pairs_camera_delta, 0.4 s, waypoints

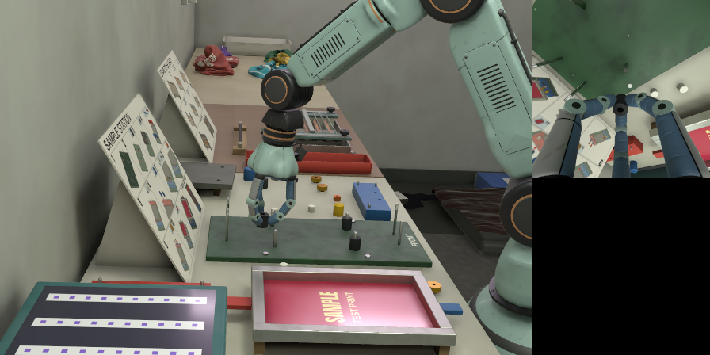R -5 75 1339, -17 94 30, 41 35 -84, 15, tips 0 -16 146, 13 7 146, -14 8 146. Base. Camera 561, 5 -95 -30

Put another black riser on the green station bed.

position x=+24 y=-1 z=+35 rotation rx=+0.3 ry=+2.6 rz=+0.2 grip=-15 thumb thumb_x=+0 thumb_y=+10 thumb_z=-4 index index_x=-15 index_y=-6 index_z=-8 middle middle_x=+14 middle_y=-8 middle_z=-7 | base forward=+0 left=+0 turn_left=+0.0
